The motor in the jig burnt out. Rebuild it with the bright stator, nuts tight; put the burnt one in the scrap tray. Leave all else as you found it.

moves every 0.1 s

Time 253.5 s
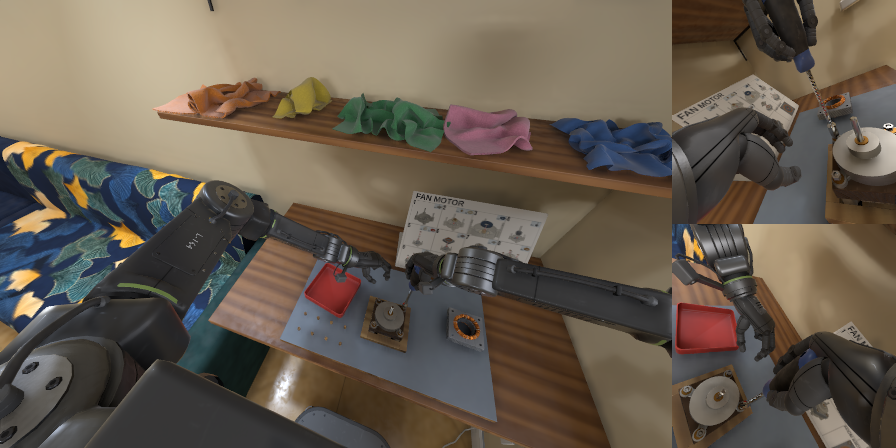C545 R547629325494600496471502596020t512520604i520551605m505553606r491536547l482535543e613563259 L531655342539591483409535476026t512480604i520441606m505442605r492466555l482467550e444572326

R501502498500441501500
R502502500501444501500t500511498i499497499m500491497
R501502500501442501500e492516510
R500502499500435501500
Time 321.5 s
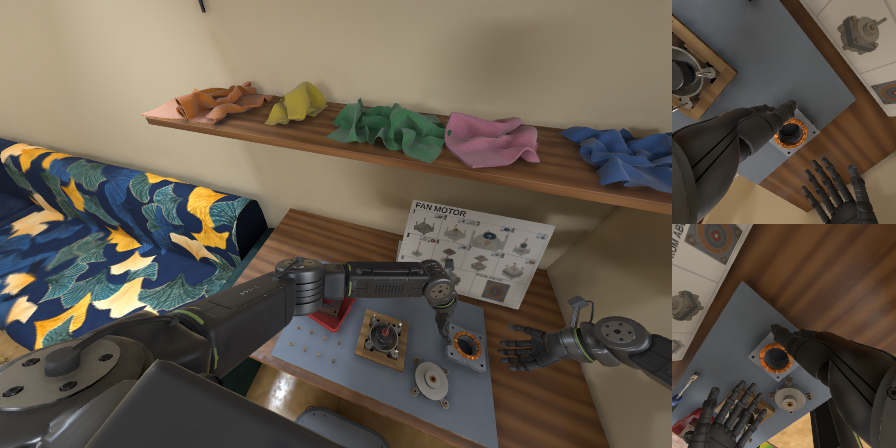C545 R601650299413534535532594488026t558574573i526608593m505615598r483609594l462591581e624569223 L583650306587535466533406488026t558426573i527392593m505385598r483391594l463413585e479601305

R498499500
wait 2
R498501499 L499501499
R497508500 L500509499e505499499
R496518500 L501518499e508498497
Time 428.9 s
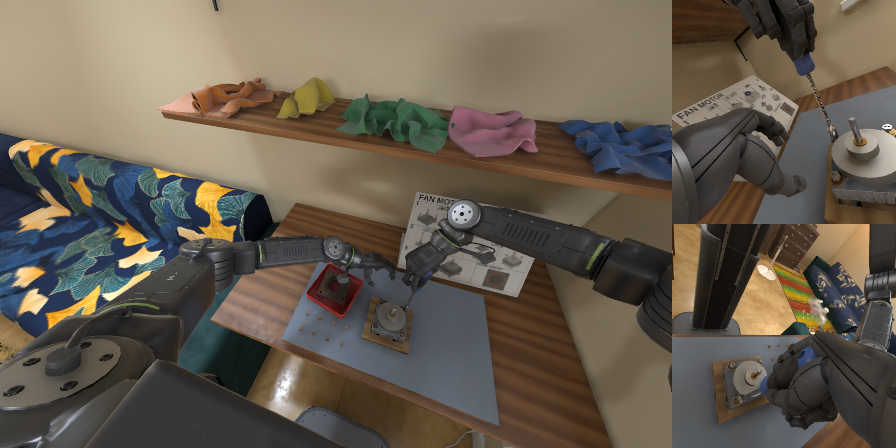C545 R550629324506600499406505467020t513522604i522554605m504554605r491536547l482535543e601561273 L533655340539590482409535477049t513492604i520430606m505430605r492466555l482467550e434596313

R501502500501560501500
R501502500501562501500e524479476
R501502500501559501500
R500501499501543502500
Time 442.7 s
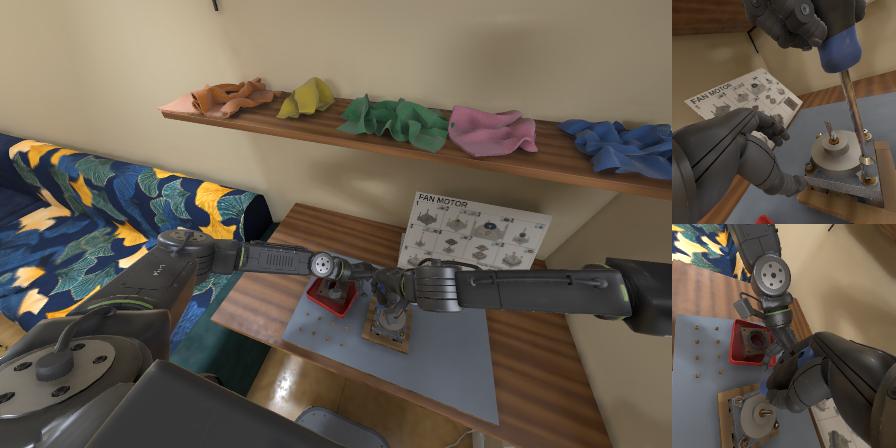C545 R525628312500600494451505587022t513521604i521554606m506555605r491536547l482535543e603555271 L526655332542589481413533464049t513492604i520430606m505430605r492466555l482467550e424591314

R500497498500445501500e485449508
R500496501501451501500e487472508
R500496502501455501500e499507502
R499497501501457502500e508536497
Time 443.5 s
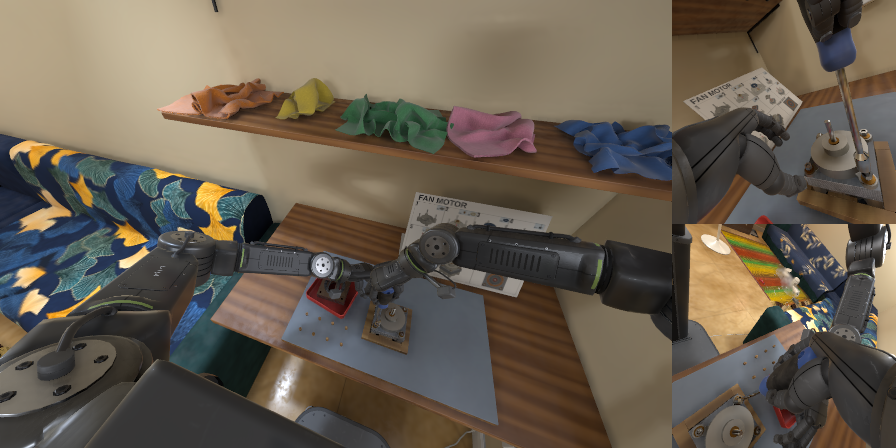C545 R526628312506600497401506488022t513521604i521554606m506555605r491536547l482535543e599559274 L526656332542589481413533464049t513492604i520430606m505430605r492466555l482467550e424591313

R498498498500457502500
R499499498500475501500
hold
R501499498
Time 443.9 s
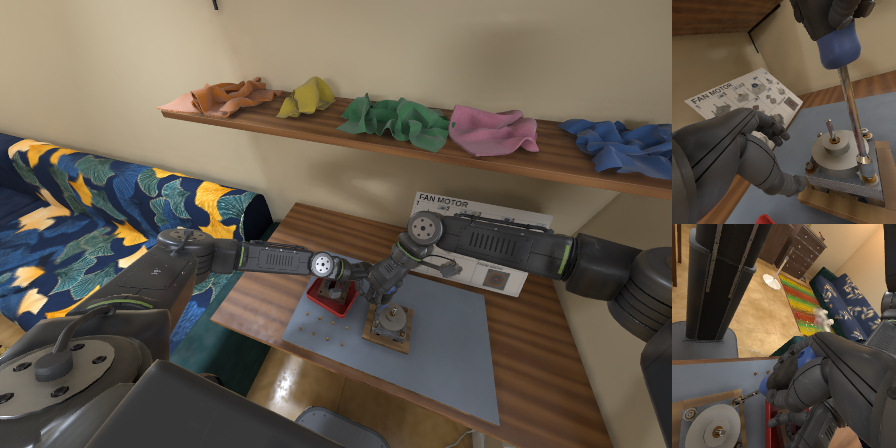C545 R526627312505600499412504453022t513521604i521554606m506555605r491536547l482535543e595561278 L526655332542589481413534463049t513492604i520430606m505430605r492466555l482467550e424590314

hold
hold
hold
hold
R501501499
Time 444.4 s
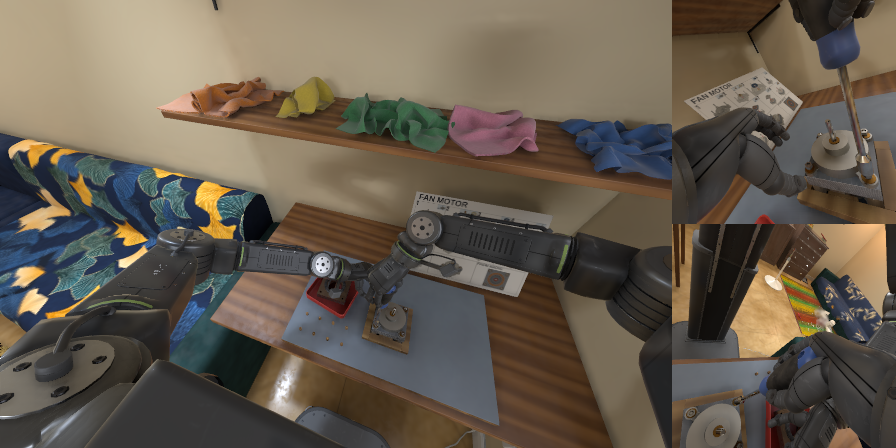C545 R526627312505600499412504452022t513521604i521554606m506555605r491536547l482535543e595561278 L526655332542589481413533464049t513492604i520430606m505430605r492466555l482467550e424590314

R501503498
R501504498
R501504498500501500500
R501503499500507500500
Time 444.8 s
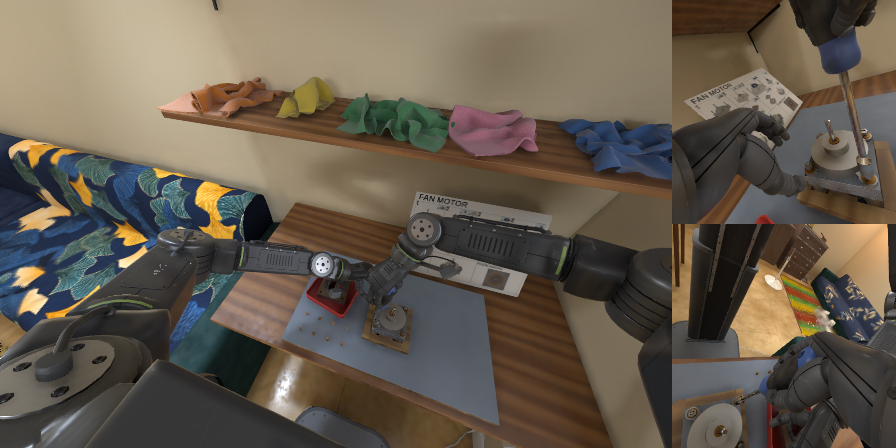C545 R526628312505600499412504453022t513521604i521554606m506555605r491536547l482535543e595562278 L526655332542589481413533464049t513492604i520430606m505430605r492466555l482467550e424590314

R500502499501518500500
R500502500501538500500e518493486
R500502500501556500500
R501502501501563500500e519470483
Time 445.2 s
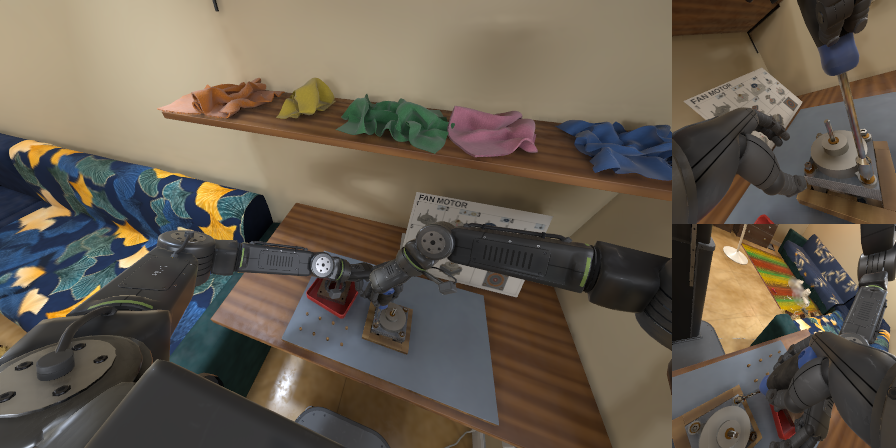C545 R526629312506600497400506493021t514521604i521555606m506555605r491536547l482535543e600560275 L526656332542589481413533464049t513492604i520430606m505430605r492466555l482467550e424591314

R501502500501561501500
R501502499501556501500e508476492
R500502498500555502500e513508487 Le500499501
R500502499500557501500
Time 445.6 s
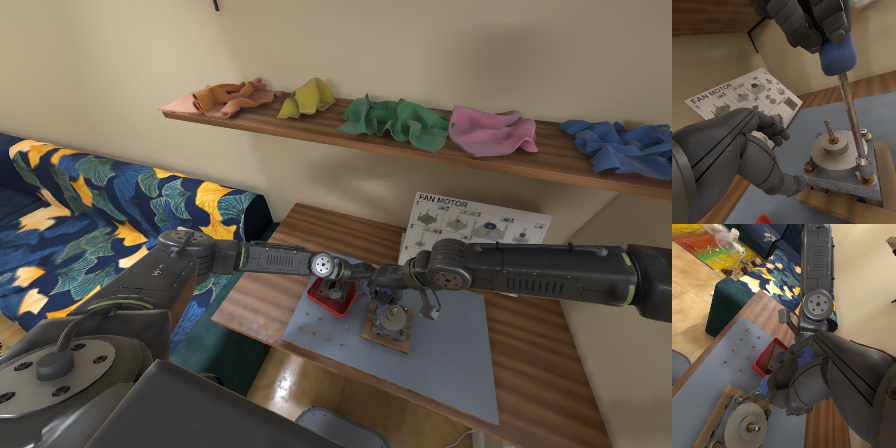C545 R526628312503600494416506554021t513521604i521555606m506556605r491536547l482535543e604552271 L526656332542589481413534464049t513492604i520430606m505430605r492466555l482467550e425591314

R501502500501563501500
R502501502502571500500
R501501502503571501500
R501501502503564501500e478530516
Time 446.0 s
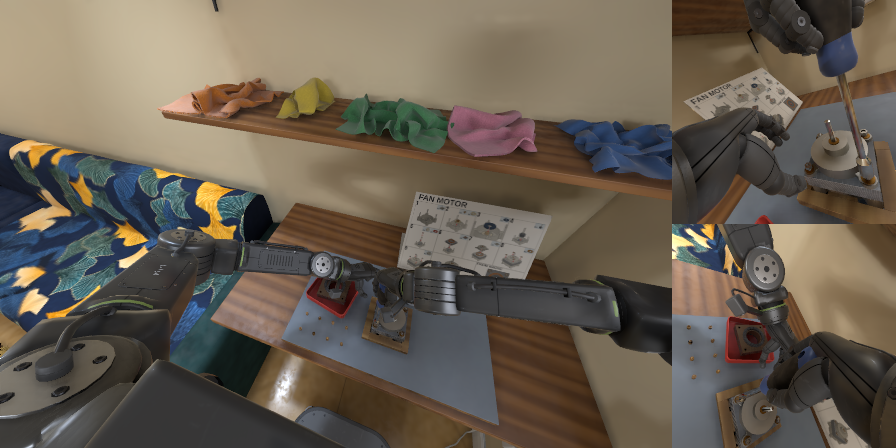C545 R526629313498600495475505597021t513521604i521555606m506556605r491536547l482535543e604565269 L526656332542589481413533464049t513492604i520430606m505430605r492466555l482467550e424591314

R500499500502547500500
R500497500501524500500
R499496499501502499500
R500495499501485500500
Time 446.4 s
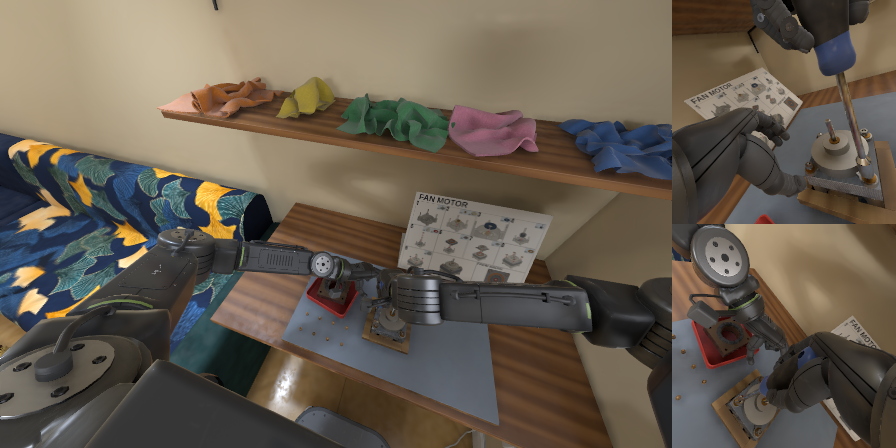C545 R526628313497600496501504600022t513521605i521554606m506555605r491536547l482535543e600569272 L526655332542589481413533464049t513492604i520430606m505430605r492466555l482467550e425590314

R500496498500469500500e513484490
R499497497499452500500e519475486
R499499497499439500500t500510497
R499499497500435500500
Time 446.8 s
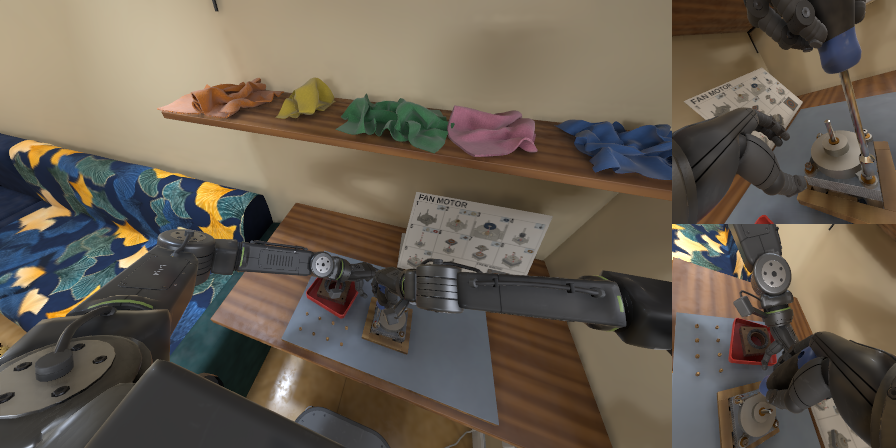C545 R526628312501600494450506587022t513521604i521554606m506555605r491536547l482535543e605563269 L526656332542589481413533464049t513492604i520430606m505430605r492466555l482467550e424591314

R500498498500436501500
R500497500501440502500
R500496501501442502500e494493508
R499496501501442502500e492521507
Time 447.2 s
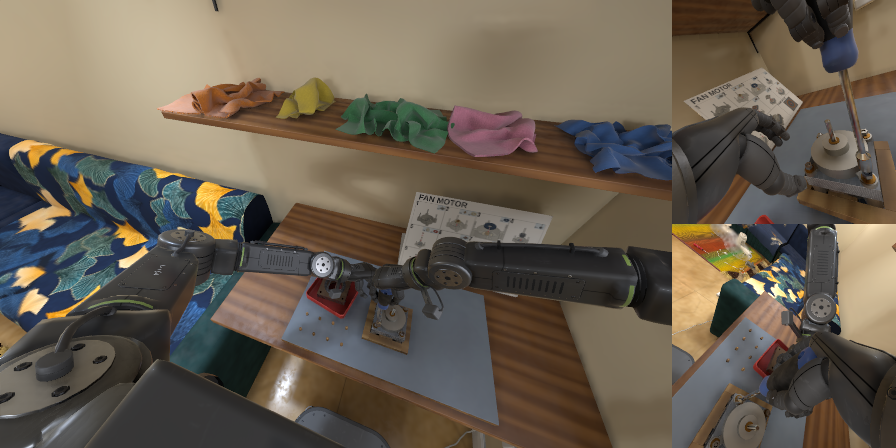C545 R526628312505600496407506536022t513520604i521554606m506555605r491536547l482535543e604553270 L526656332542589481413533464049t513492604i520430606m505430605r492466555l482467550e424591314

R499497499500436502500e487535511
R499498497499433502500
R499498497499440502500e474522521
R499499497499453502500
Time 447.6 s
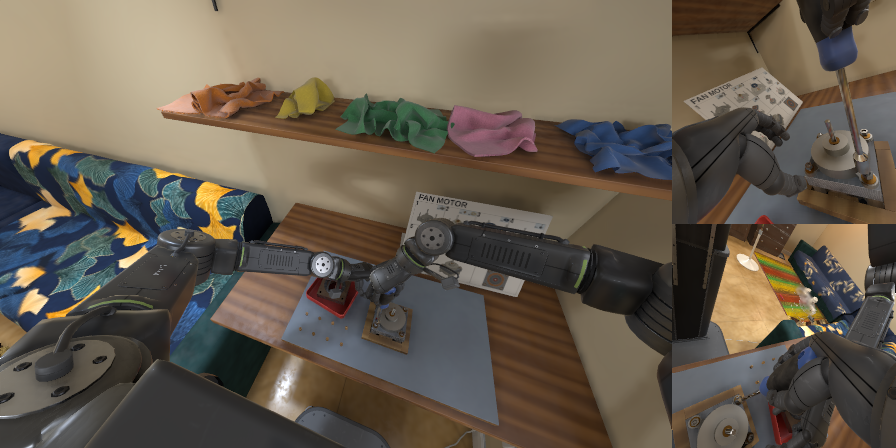C545 R526627312506600499405505468022t513520604i521554606m506555605r491536547l482535543e599563274 L526656332542589481413533464049t513492604i520430606m505430605r492466555l482467550e424590314

R499500498499472501500
R499502498499486500500
R500503499
R500504498500501500500
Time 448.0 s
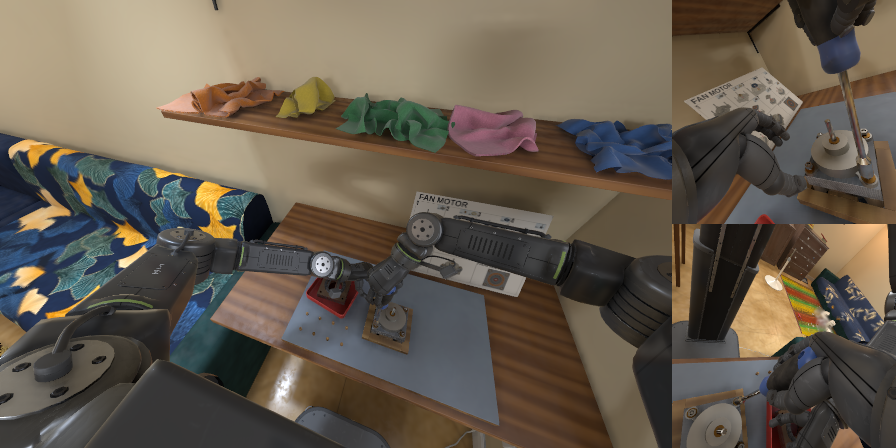C545 R526628312505600499413504452022t513520604i521554606m506555605r491536547l482535543e595565277 L526655332542589481413533464049t513492604i520430606m505430605r492466555l482467550e424590314

R501503499501509500500
R501502499501522500500e512496491
R501502500501542499500
R501502501500559499500e525482480
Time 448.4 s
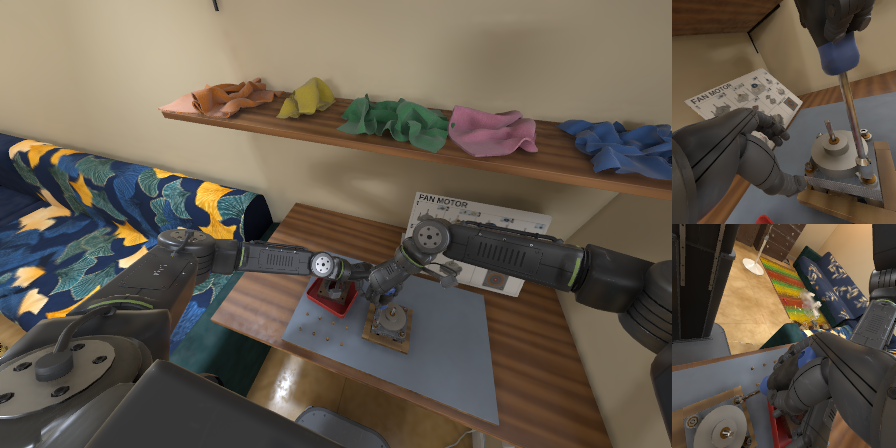C545 R526629312506600498403505478021t513521604i521554606m506555605r491536547l482535543e598564275 L526656332542589481413534464049t513492604i520430606m505430605r492466555l482467550e425591314

R501502501501565500500
R501502500501564501500
R500502498501562502500e514493486
R499502498501562502500e512521485
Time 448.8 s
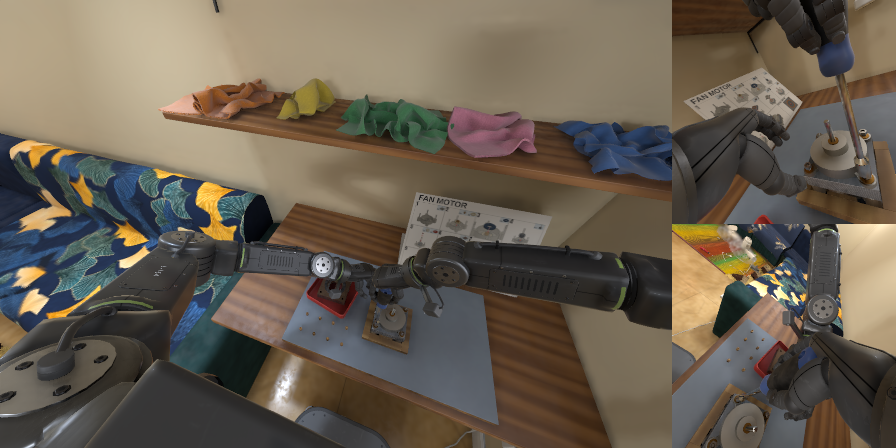C545 R526629313504600495412506547021t513521604i521555606m506556605r491536547l482535543e605557270 L526656332542589481413533464049t513492604i520430606m505430605r492466555l482467550e425591314

R500502499501565501500
R501502501502571501500
R502501502502574501500e485533509
R501501501503568501500e477523518
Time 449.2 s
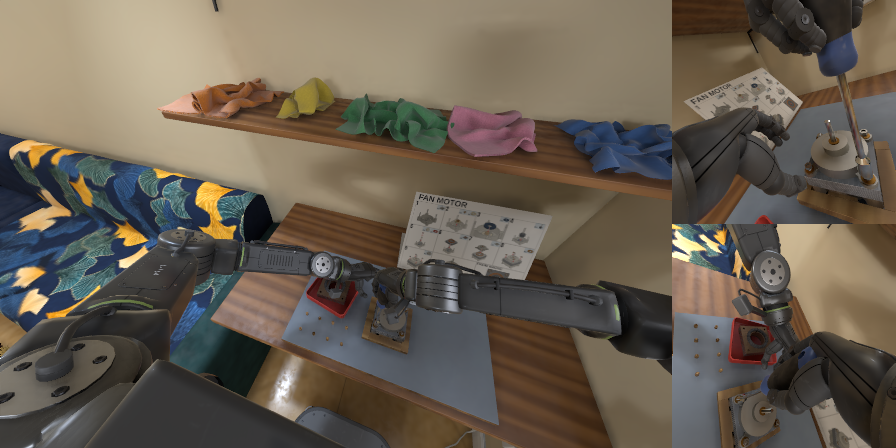C545 R526629313499600494469505595021t513521604i521555606m506556605r491536547l482535543e605568268 L526656332542589481413533464049t513492604i520430606m505430605r492466555l482467550e424591314

R500500501503554500500
R499498500502531500500
R499496499501509500500
R500495498500490500500
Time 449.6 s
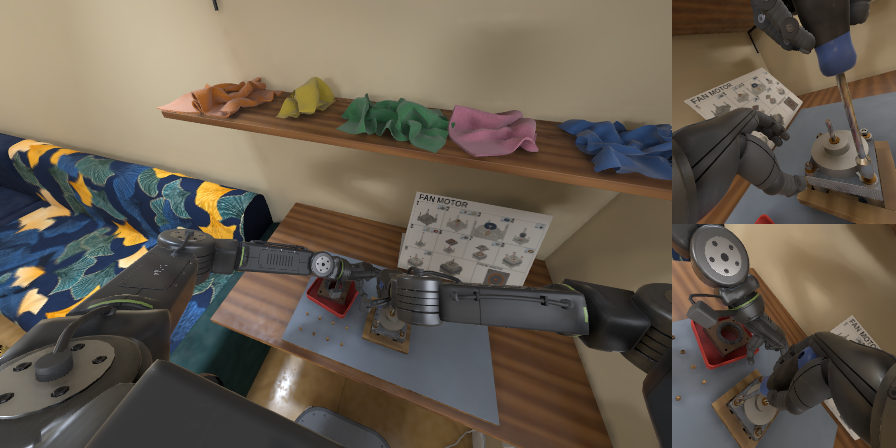C545 R526628313497600496502504600022t513520604i520554606m506555605r491536547l482535543e600571272 L526656332542589481413533464049t513492604i520430606m505430605r492466555l482467550e425590314

R500495498500475500500e512485492
R500497497500456500500e518476487
R499499497500441500500t502510498
R499499497499434500500
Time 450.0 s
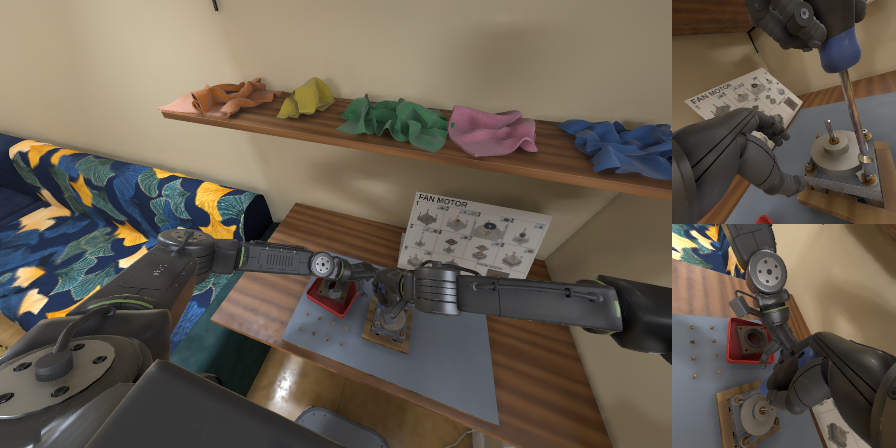C545 R526628312501600494455505589022t513520604i520554606m506555605r491536547l482535543e605565269 L526656332542589481413533464049t513492604i520430606m505430605r492466555l482467550e424591314

R500498498500434501500
R500497500500437502500
R500496501501440502500
R499496501501440502500
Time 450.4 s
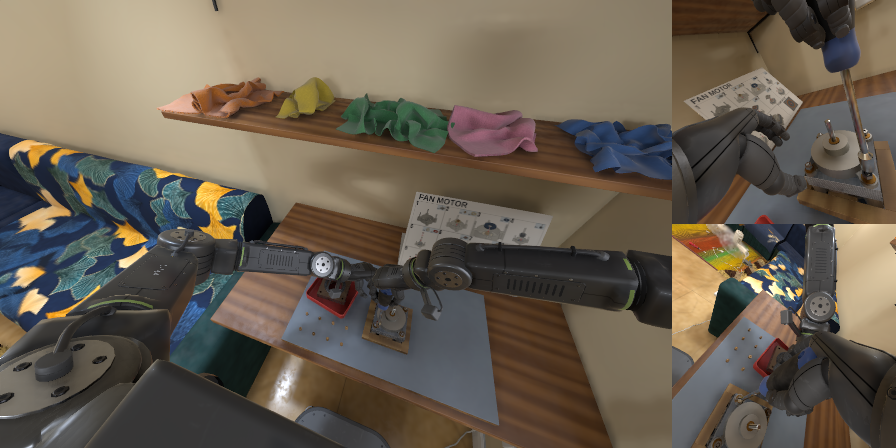C545 R526628312505600495408506538022t513520604i520554606m506555605r491536547l482535543e605555270 L526656332542589481413533464049t513492604i520430606m505430605r492466555l482467550e424591314

R499497500500436502500
R499498498499433502500
R499498497498439503500e474522521
R498498497499451502500e475509520
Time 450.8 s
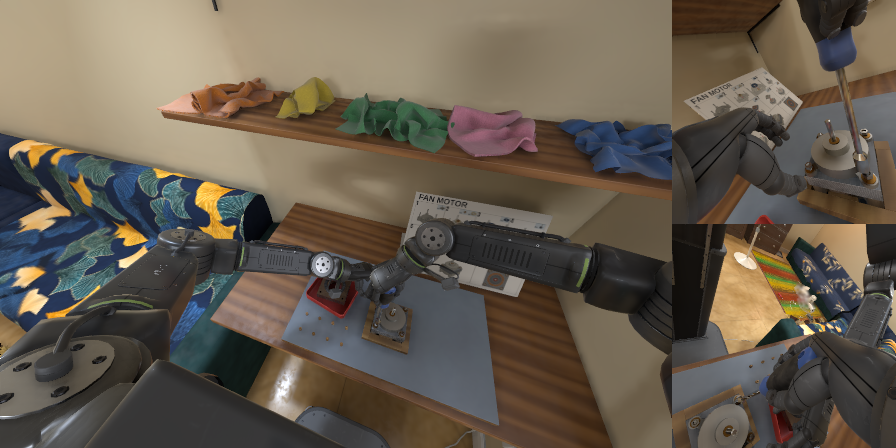C545 R526628312506600498405505470022t513520604i520554606m506555605r491536547l482535543e599562274 L526656332542589481413533464049t513492604i520430606m505430605r492466555l482467550e424590314

R499498497499469501500
R499499498
hold
hold
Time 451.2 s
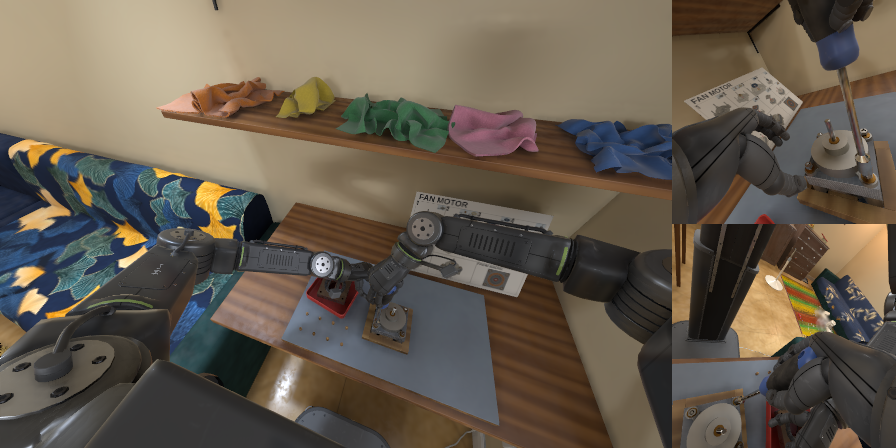C545 R526627312505600499413504452022t513520604i520554606m506555605r491536547l482535543e595562278 L526655332542589481413533464049t513492604i520430606m505430605r492466555l482467550e424590314

hold
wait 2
R500500499
R499501499
R499503498
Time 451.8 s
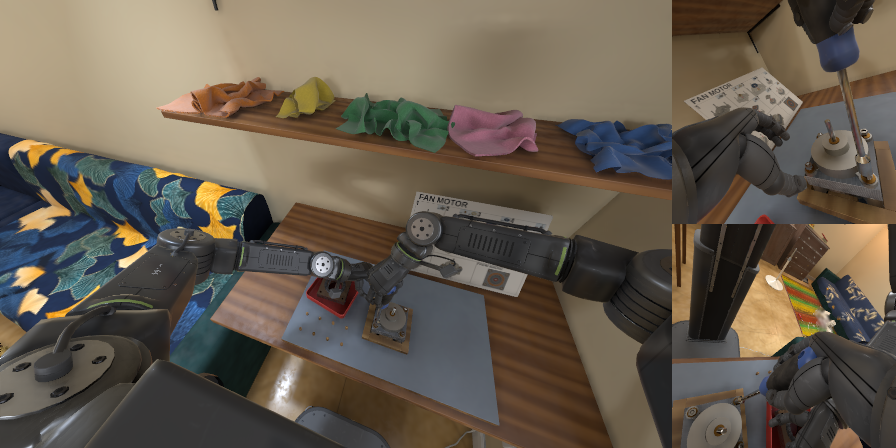C545 R526628312506600499413504452022t513520604i520554606m506555605r491536547l482535543e595562278 L526655332542589481413533464049t513492604i520430606m505430605r492466555l482467550e424590314

R500504498500501500500
R500503499500508500500
R500501499500518500500e509498493
R500502500501538500500
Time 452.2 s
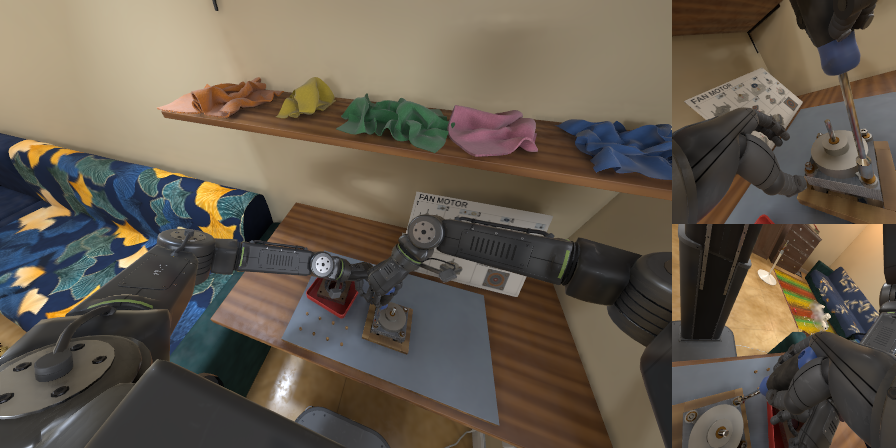C545 R526629312506600498408505462022t513520604i520554606m506555605r491536547l482535543e596563277 L526656332542589481413533464049t513492604i520430606m505430605r492466555l482467550e424591314

R501502500501556500500e525479481
R501501500501564500500
R501501500501562501500
R500501499500558502500t500510498m499496499e511480490
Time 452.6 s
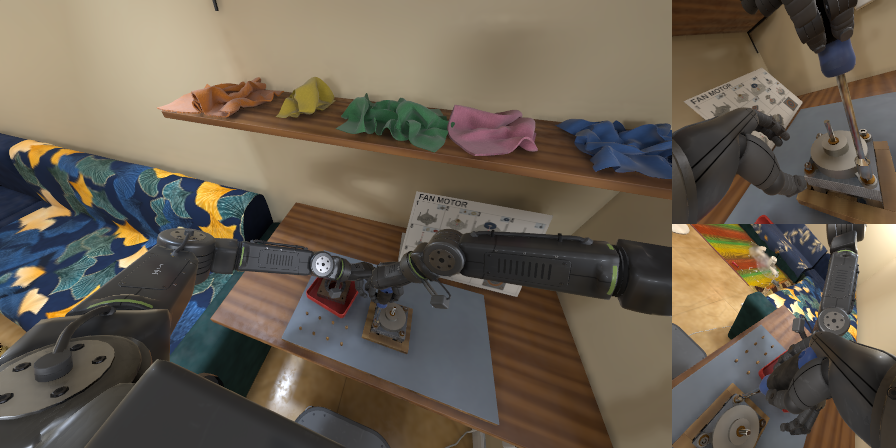C545 R526628313505600496404506528022t514521604i521555606m506555605r491536547l482535543e602554273 L526655332542589481413533464049t513492604i520430606m505430605r492466555l482467550e424590314

R499501498500557502500e516518483
R500501498501558501500
R501501500502564501500
R502501502502571500500e493544501
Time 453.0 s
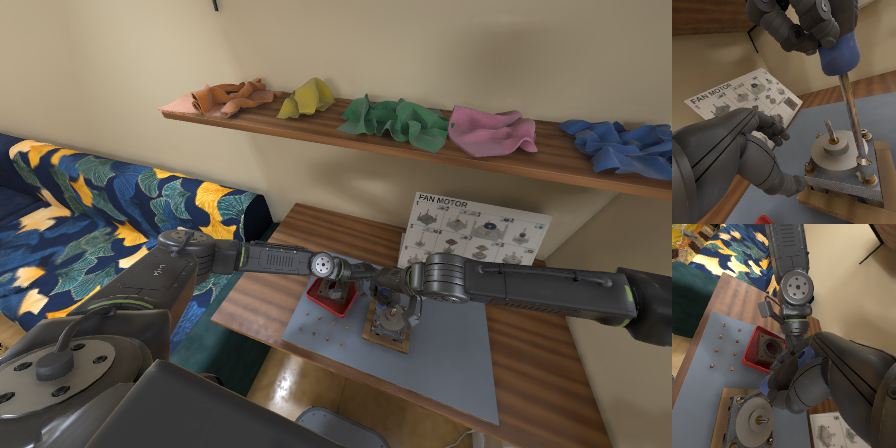C545 R526629312501600494441506580021t512521604i520554606m504555605r491536547l482535543e606561268 L526656332542589481413533464049t513492604i520430606m505430605r492466555l482467550e424591314

R501501502503571501500e483536511
R501500502503563500500e476525518
R500499501502544500500
R500496500501522500500
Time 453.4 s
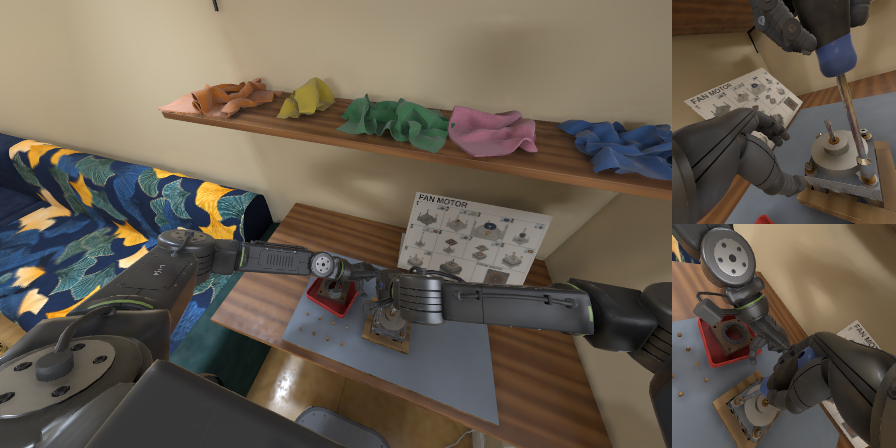C545 R526629313497600496501504600021t513521604i520554606m504555605r491536547l482535543e601570272 L526656332542589481413533464049t513492604i520430606m505430605r492466555l482467550e425591314

R500495499501500500500
R500495498501484500500
R500496497500467499500e515482490
R499498497499450499500e520472487
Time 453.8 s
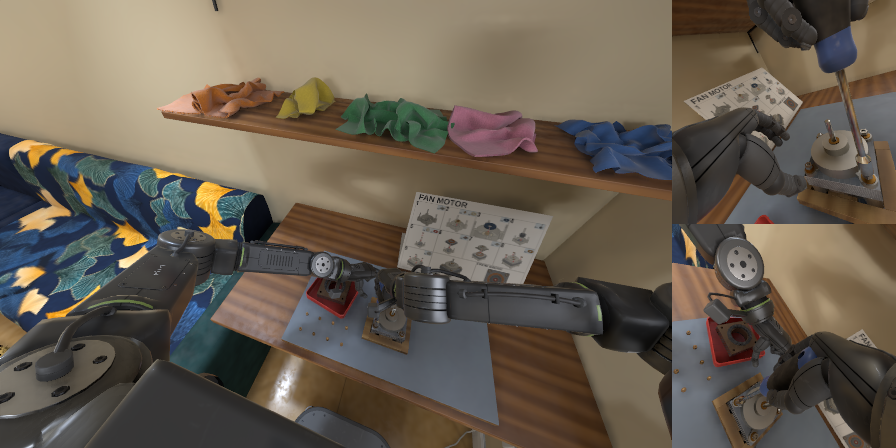C545 R526628313498600496482504598021t513521604i520554606m504555605r491536547l482535543e602569271 L526656332542589481413533464049t513492604i520430606m505430605r492466555l482467550e424591314

R499499497499438500500
R499499498499433501500
R500498498500435502500
R500496500501438502500
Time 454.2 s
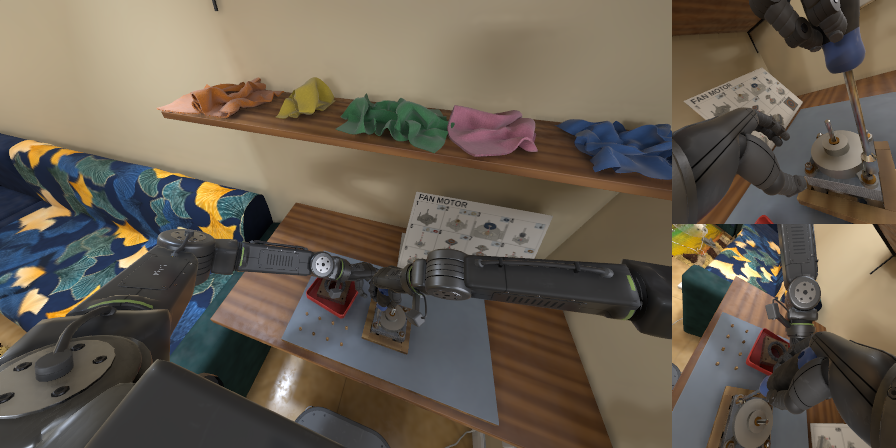C545 R526628311503600493421507561021t513521604i520554606m504555605r491536547l482535543e605557269 L526656332542589481413533464049t513492604i520430606m505430605r492466555l482467550e424591314

R500496501501441502500e493502507
R499497501501439502500
R499498499499433502500
R499498497499434503500
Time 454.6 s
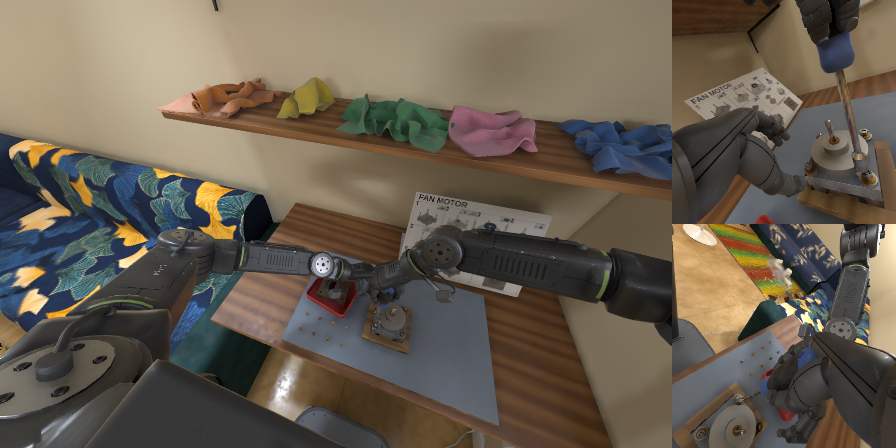C545 R526628312507600497400506496021t513521604i520554606m504555605r491536547l482535543e603560272 L526656332542589481413533464049t513492604i520430606m505430605r492466555l482467550e424591314

R498498497499442503500
R498499497499458502500
R499501498
R500502498
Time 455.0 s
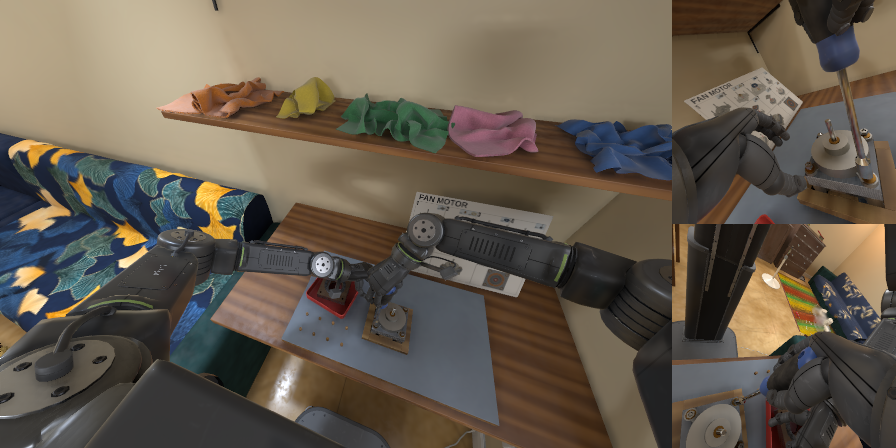C545 R526628312505600499412504453021t513520604i520554606m504555605r491536547l482535543e596565277 L526656332542589481413533464049t513492604i520430606m505430605r492466555l482467550e424591314

R501504498e496500503
R501503498500503499500
R500502499500511500500
R500502500501528499500
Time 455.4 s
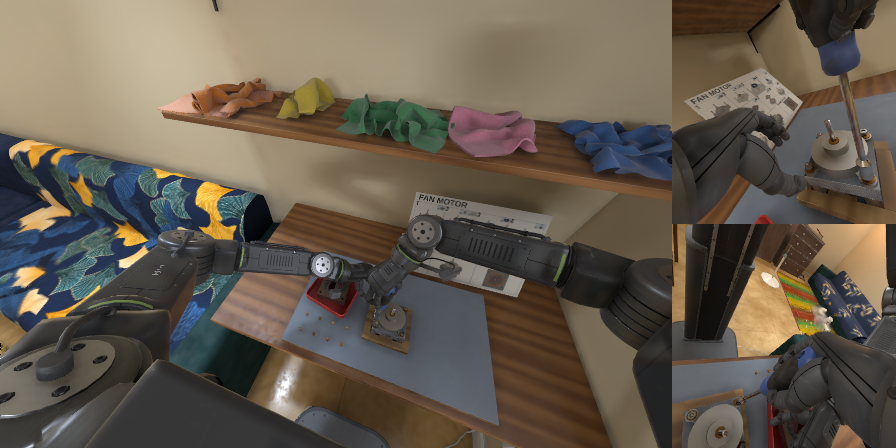C545 R526629312505600498409504458021t513521604i520554606m504555605r491536547l482535543e596565277 L526656332542589481413533464049t513492604i520430606m505430605r492466555l482467550e424591314

R500502500501548499500e523490482 L500499499
R501501500501563500500
R501501500501568501500
R501502499501566501500t500509498e519486483
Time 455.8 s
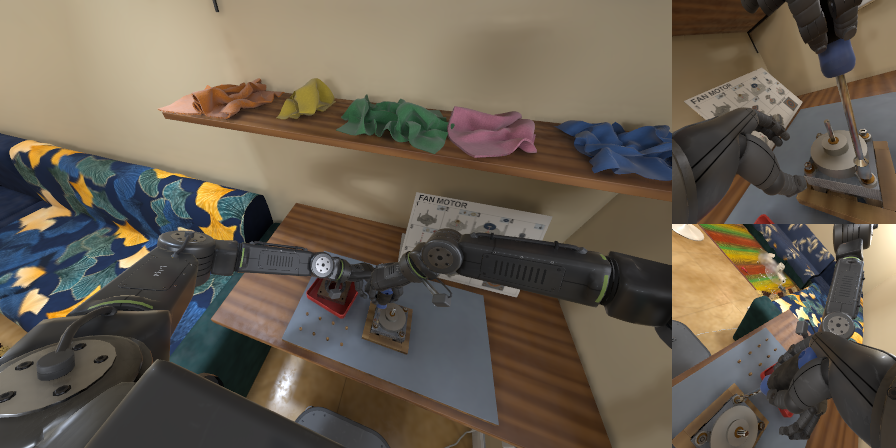C545 R526629313505600496403506522021t513521604i521555606m504555605r491536547l482535543e603561272 L526656332542589481413533464049t513492604i520430606m505430605r492466555l482467550e424591314

R500502498501565501500e514510484
R500502499501567501500
R500501501502571501500
R501501502502576501500e489537504
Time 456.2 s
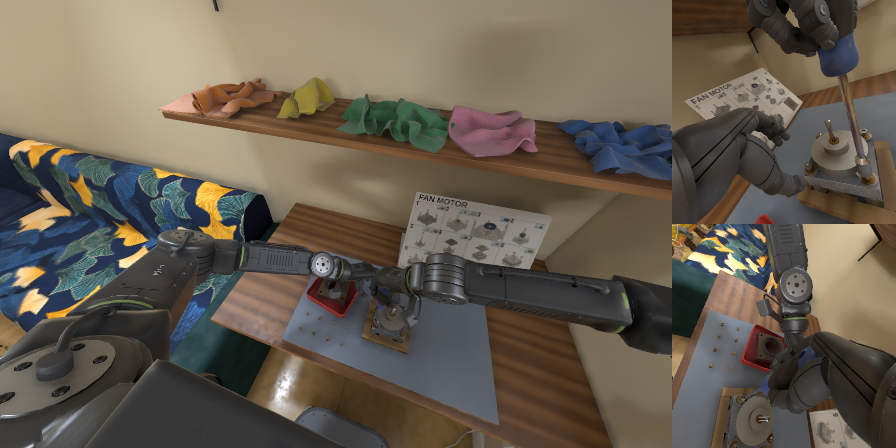C545 R526629312501600493443506582021t512521604i520555606m504556606r491536547l482535543e607565267 L526656332542589481413533464049t513492604i520430606m505430605r492466555l482467550e424591314

R501500502503571501500e479527515
R500500501503561501500e476517520
R500498500502540500500
R500496499501518500500
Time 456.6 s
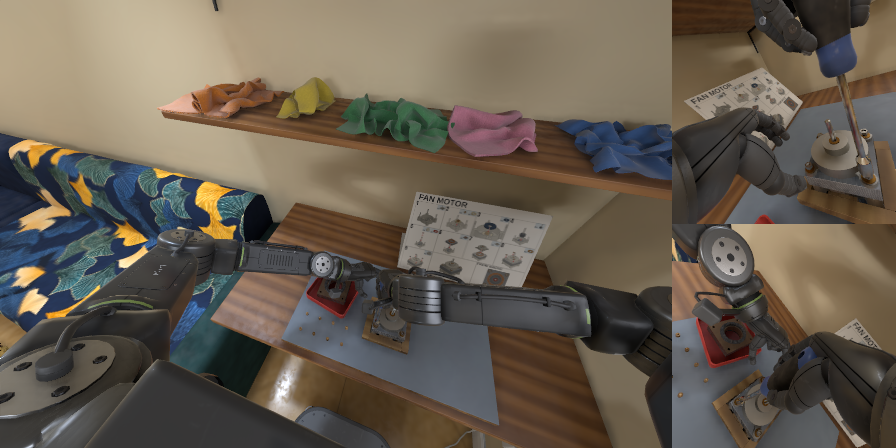C545 R526629313497600496502504600021t512521604i520554606m504555605r491536547l482535543e601572271 L526656332542589481413533464049t513492604i520430606m505430605r492466555l482467550e424591314

R500495499501497500500e501492501
R500495499501482500500
R500497498500464500500
R499498497499446500500
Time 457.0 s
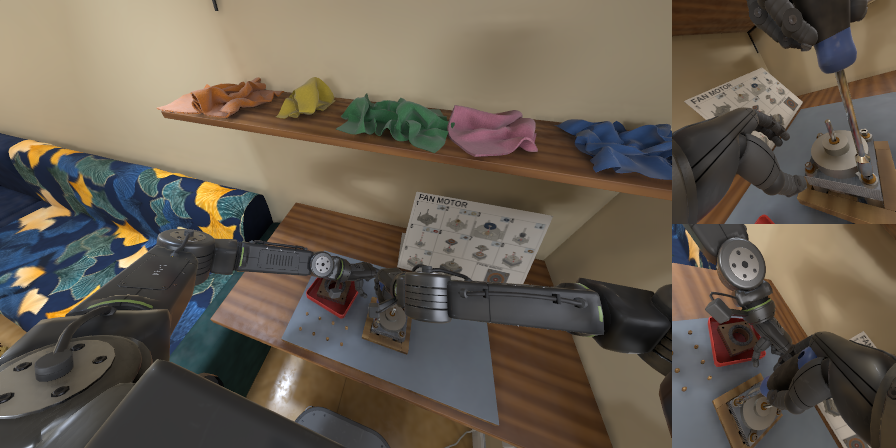C545 R526628313498600495479504598021t512521604i520554606m504555605r491536547l482535543e602569271 L526655332542589481413533464049t513492604i520430606m505430605r492466555l482467550e424591314

R499499497499436500500e517465489
R499498498500433501500
R500497499500435501500
R500496500501439502500
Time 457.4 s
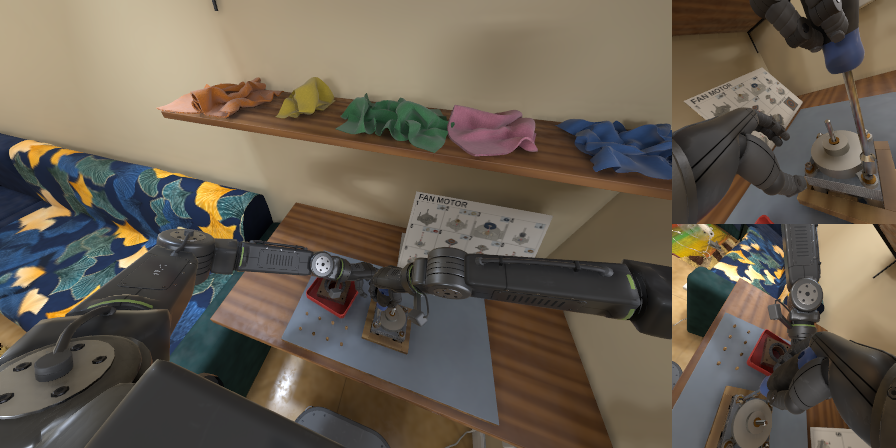C545 R526628311504600494419507558021t512521604i520554606m504555605r491536547l482535543e605557269 L526655332542589481413533464049t513492604i520430606m505430605r492466555l482467550e424590314

R500496501501441502500
R499497500500438502500
R499498498499432502500
R498498497499435503500
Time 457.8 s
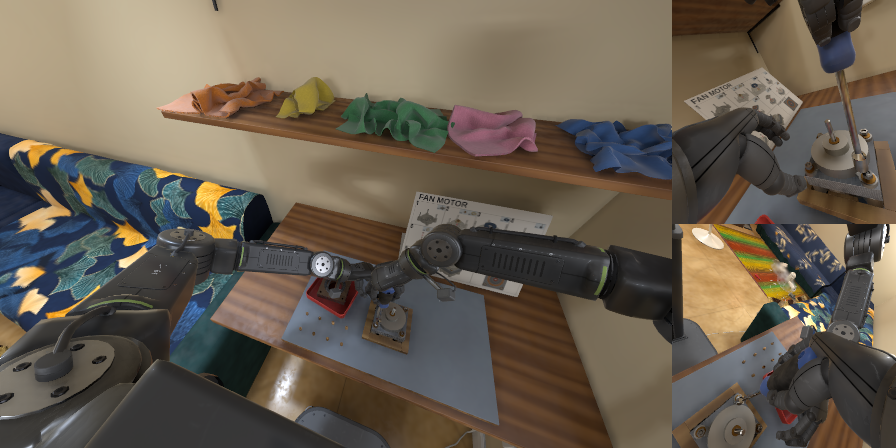C545 R526628312507600497401507492021t512521604i520554606m504555605r491536547l482535543e602559272 L526655332542589481413533464049t513492604i520430606m505430605r492466555l482467550e424590314

R498498497499445503500e474514521
R499498498499463502500
R499498498499480500500
R500498498
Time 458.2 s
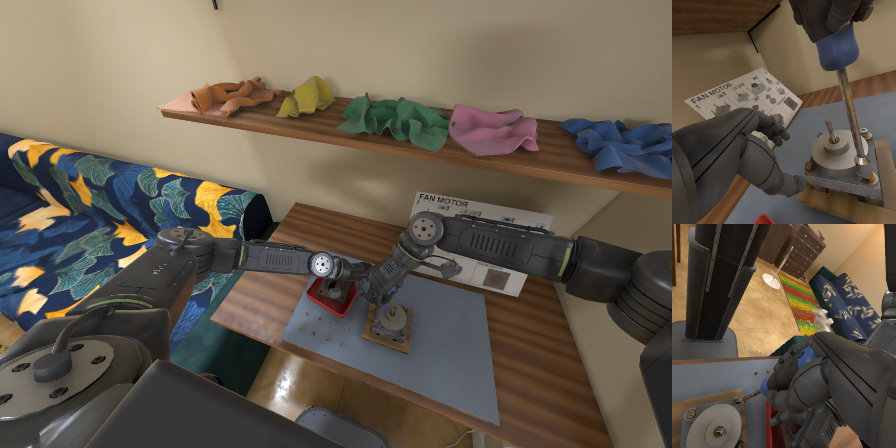C545 R526627312505600499412504453021t512521604i520554606m504555605r491536547l482535543e596562277 L526655332542589481413533463049t513492604i520430606m505430605r492466555l482467550e424590314

hold
hold
hold
hold
R500501499
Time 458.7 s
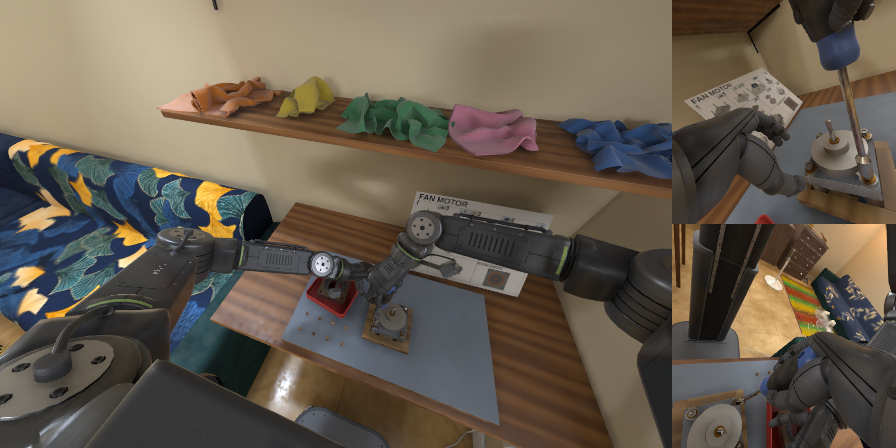C545 R526627312506600499412504452021t512521604i520554606m504555605r491536547l482535543e595562278 L526655332542589481413533464049t513492604i520430606m505430605r492466555l482467550e424590314

R500503499
R500505499
R500505499500501500500
R500503499500507500500
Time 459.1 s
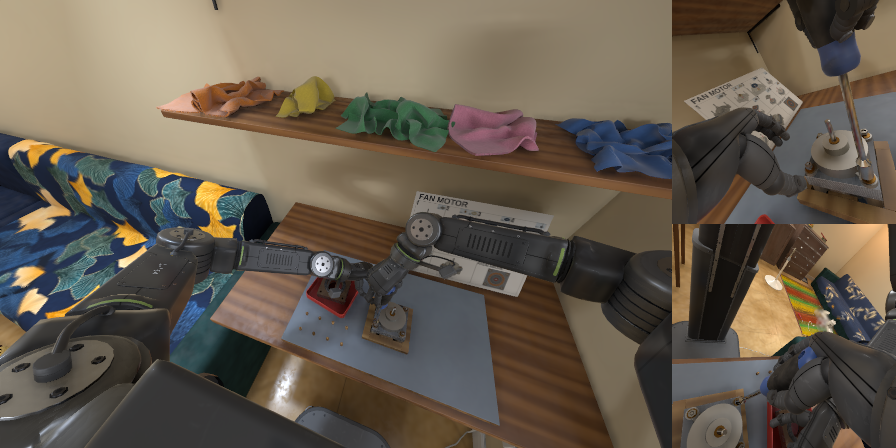C545 R526628312506600498412504453021t512521604i520554606m504555605r491536547l482535543e595563278 L526655332542589481413533464049t513492604i520430606m505430605r492466555l482467550e424590314

R500502499500518499500e508496494
R501502500500538499500
R501502500501556499500e525480481
R501502500501563500500
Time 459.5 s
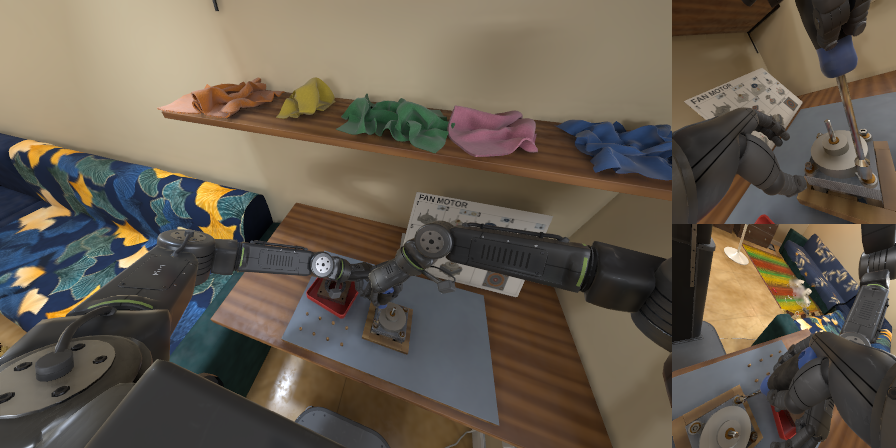C545 R526629312507600497400506493021t512521604i520554606m504555605r491536547l482535543e599560275 L526655332542589481413534464049t513492604i520430606m505430605r492466555l482467550e425591314

R501502500501561501500e513464489
R501502499500557502500e507472493
R499502498500555502500e511501490
R499502498500556501500
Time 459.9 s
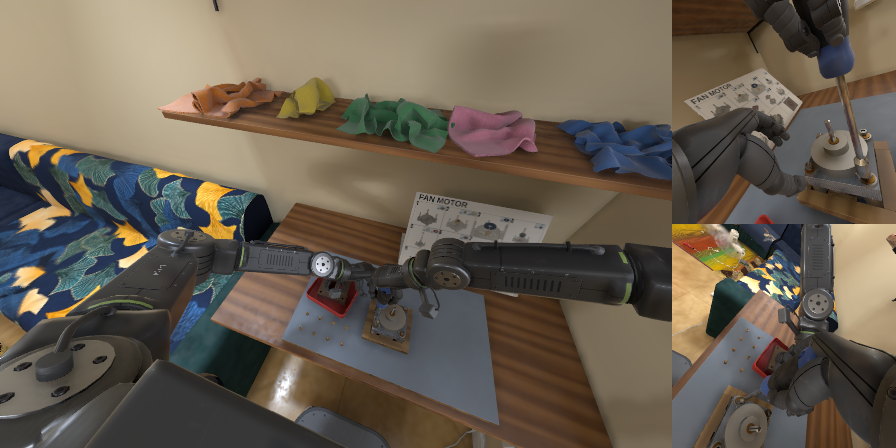C545 R526629313503600493416506554021t512521604i520554606m504555605r491536547l482535543e604552271 L526655332542589481413534464049t513492604i520430606m505430605r492466555l482467550e425590314

R500502499501560501500
R501502501502568500500
R501501501502571501500i498491497m501495498
R501501502503565501500
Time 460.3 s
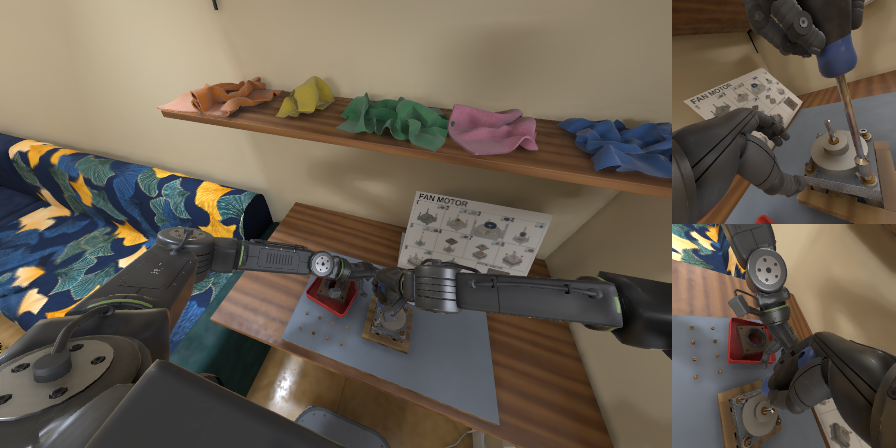C545 R526628313498600494473505596021t512521604i520554606m505555605r491536547l482535543e604564270 L526655332542589481413533464049t513492604i520430606m505430605r492466555l482467550e424590315

R500500501502549501500
R500498500501526500500
R500496499501504500500
R500495498500487499500
